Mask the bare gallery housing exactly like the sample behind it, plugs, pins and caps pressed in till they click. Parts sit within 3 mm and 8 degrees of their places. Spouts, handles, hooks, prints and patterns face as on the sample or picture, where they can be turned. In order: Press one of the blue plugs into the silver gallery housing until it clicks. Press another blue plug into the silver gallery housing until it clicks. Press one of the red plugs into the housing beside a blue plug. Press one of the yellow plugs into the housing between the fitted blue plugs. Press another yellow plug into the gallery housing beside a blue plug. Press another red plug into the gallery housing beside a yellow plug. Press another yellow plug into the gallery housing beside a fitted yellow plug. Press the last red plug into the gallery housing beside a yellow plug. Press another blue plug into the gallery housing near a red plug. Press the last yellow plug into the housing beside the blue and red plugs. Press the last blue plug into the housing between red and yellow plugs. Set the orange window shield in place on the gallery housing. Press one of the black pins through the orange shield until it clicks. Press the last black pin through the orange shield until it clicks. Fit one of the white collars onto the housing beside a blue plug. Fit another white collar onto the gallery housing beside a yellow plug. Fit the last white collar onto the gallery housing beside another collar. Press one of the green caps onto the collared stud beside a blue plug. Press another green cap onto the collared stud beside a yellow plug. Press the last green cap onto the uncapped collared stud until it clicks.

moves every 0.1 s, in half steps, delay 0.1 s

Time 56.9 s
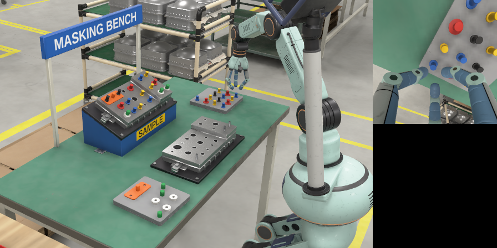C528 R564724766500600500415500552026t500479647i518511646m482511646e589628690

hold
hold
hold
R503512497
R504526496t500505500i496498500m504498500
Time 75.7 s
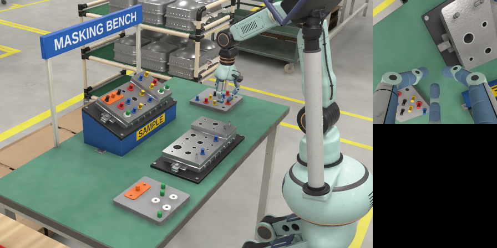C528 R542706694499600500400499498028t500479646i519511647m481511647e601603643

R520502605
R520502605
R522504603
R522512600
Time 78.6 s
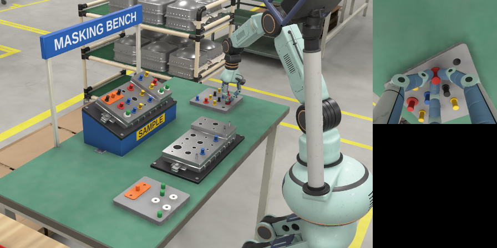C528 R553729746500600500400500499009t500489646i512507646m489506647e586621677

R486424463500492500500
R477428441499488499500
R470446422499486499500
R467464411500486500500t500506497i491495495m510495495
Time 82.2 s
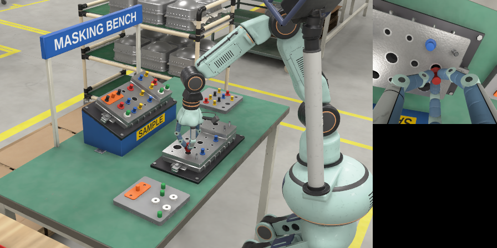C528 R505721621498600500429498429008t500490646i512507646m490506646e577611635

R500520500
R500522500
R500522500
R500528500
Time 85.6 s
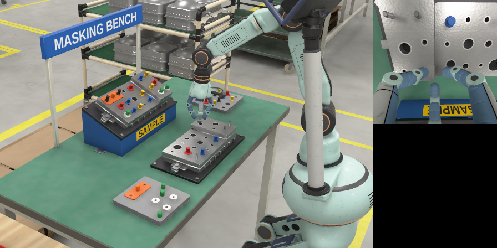C528 R517713665499600499412499453026t500479646i518511647m482510647e589607644

R526500602503526500500
R527500603501528499500
R526500602501526499500
R527502603501526499500
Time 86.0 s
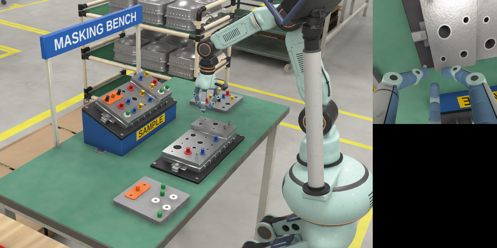C528 R523713688499600500404499472026t500479646i518511647m482510647e588608649

R527500603500524500500
R527500603500524500500
R526502602501524499500
R526506602501522499500
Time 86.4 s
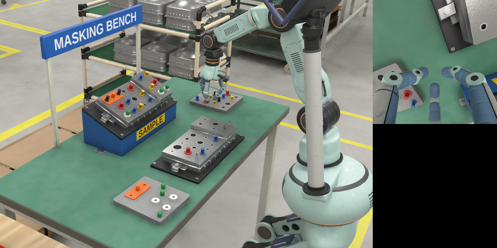C528 R530713713499600499400499493026t500479646i518511647m482510647e585613660

R526514602501522499500
R526522596503520500500
R523536582503516500500
R516546561501512499500
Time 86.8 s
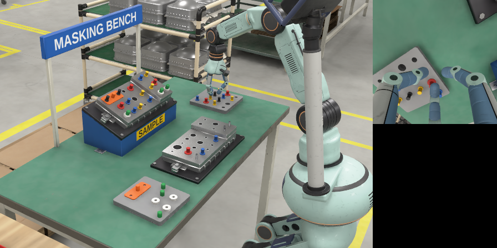C528 R535716733500600499400500507026t500479646i518511647m482510647e582618670

R509544537501508499500
R503534514503506500500
R501516501
hold
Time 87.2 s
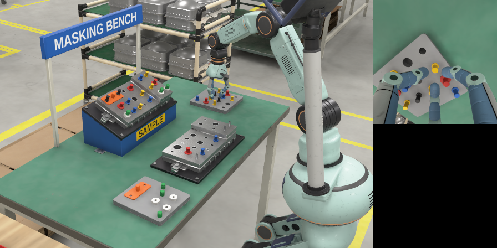C528 R538725742500600500401500514026t500479646i518511647m482510647e580623677

R499500499500500500500
hold
R500502500
R500514503
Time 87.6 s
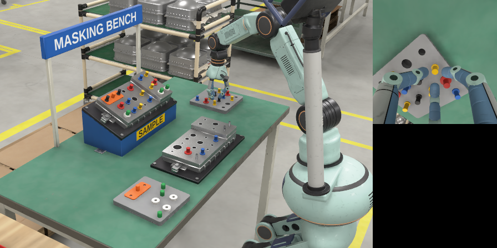C528 R538726742500600500401500515026t500479646i518511647m482510647e580623677

R500528503t500504500i496497500m505498500
R499534501
R500534500t500504500i496497500m505497500
R500520500t500504500i496497500m505497500
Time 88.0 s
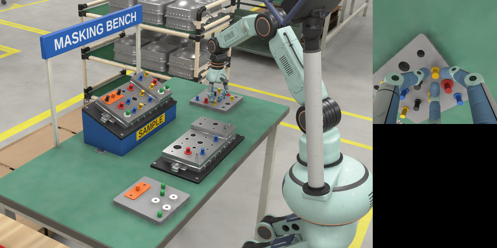C528 R538731742500600500401500514020t500482646i516509647m485509647e579625679

Rt500504500i496498500m505497500
Rt500504500i495498500m505497500
Rt500504500i495498500m505497500
Rt500501500i498499499m502499499
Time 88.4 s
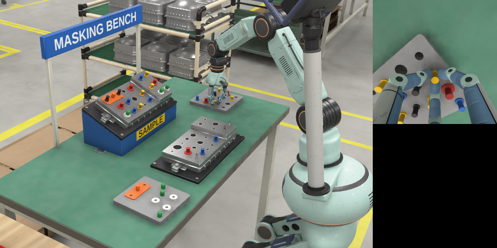C528 R537733742500600500401500514011t500486647i512507647m489506647e578626679

R500498500t500503498i494497496m506496496
R500486500t500506496i490494494m510494493
R500470500t500508495i489494493m512493492
R499446493500496500500t500508496m511494493
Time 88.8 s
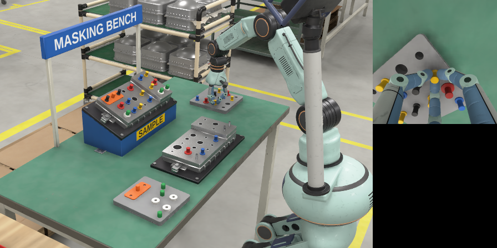C528 R537732742500600500401500514008t500487646i511506646m491505647e578626679

R497428483500492500500i489495494
R494424458500490500500
R493428434500486500500
R490444414499484499500
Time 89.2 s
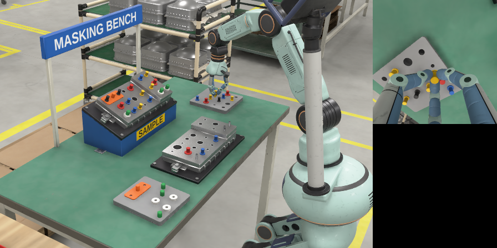C528 R537718737500600501400500510007t500487646i511505646m491505646e582619672

R487464400499482499500
R485484395499480499500
R487494394499480501500
R487498394499480501500
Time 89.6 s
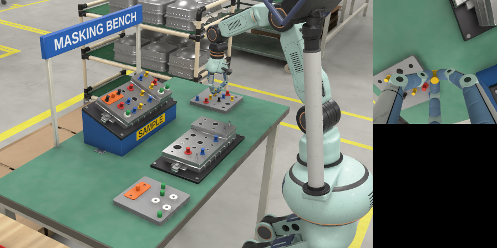C528 R534709713500600501400500494007t500487646i511505646m491505646e589609655

R488500393499478499500
R488500393499478499500
R485500393497478500500
R485500393497476500500
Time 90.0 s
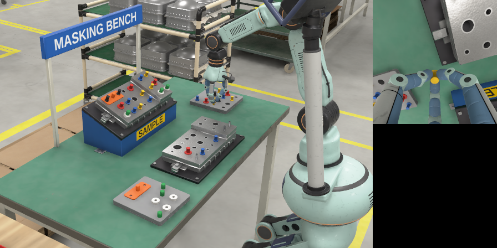C528 R531709692500600501402500480007t500487646i511505646m491505646e594606648

R487500394497478500500
R487500394499478501500
R485500393499478501500
R485502393499478499500
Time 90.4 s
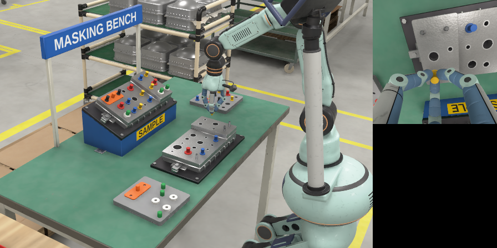C528 R528709669500600501407500463007t500487646i511505646m491505646e599603642

R487504391499480499500
R487510394497482500500
R487516397497484500500
R487528408497486500500
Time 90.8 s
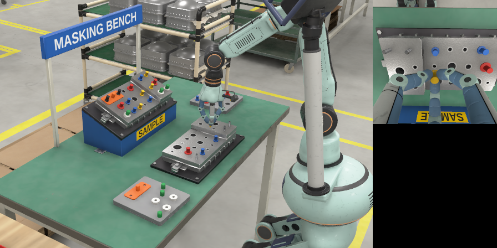C528 R525710645500600501414500449007t500487646i511505646m491505646e599603640

R488536424497488500500
R493538453500492500500
R496532479499496501500
R499518493497498500500
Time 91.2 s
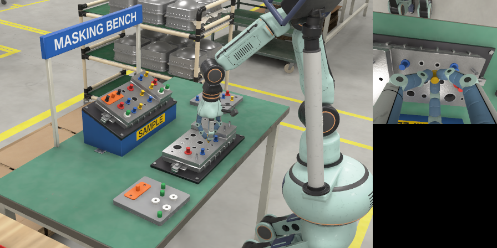C528 R523717629500600501419501441007t500487646i511505646m491505646e593605638

hold
hold
hold
R499508501t500512494i484492491m515490490
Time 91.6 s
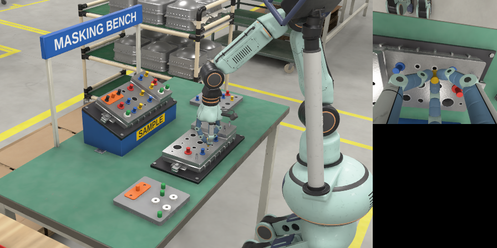C528 R523719628500600500420500441007t500487646i511505646m491505646e591605638

R499518504t500516491i480489487m520488486
R497522503
R499520501
R500520500t500511495i486493492m514491491
